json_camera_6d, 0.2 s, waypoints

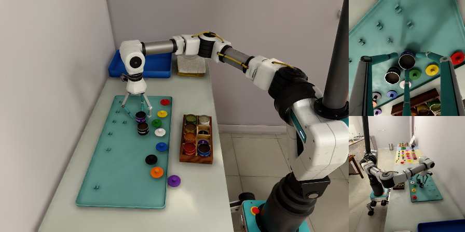R -159 -4 1065, 0 74 67, 92 -26 29, 60, tips 0 -36 200, 32 19 199, -32 18 200. Base. Camera 753, 0 -74 -67
{"arm": {"position": [-0.159, -0.004, 1.065], "rotation": [-0.386, -0.621, 0.682, 0.922, -0.256, 0.289], "gripper": 0.060, "thumb": [0.000, -0.036, 0.200], "index": [0.032, 0.019, 0.199], "middle": [-0.032, 0.018, 0.200]}, "base": [0.000, 0.000, 0.000]}

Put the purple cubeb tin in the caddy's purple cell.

{"arm": {"position": [-0.159, -0.004, 1.065], "rotation": [-0.386, -0.621, 0.682, 0.922, -0.256, 0.289], "gripper": 0.051, "thumb": [0.000, -0.031, 0.200], "index": [0.028, 0.017, 0.199], "middle": [-0.027, 0.015, 0.200]}, "base": [0.000, 0.000, 0.000]}
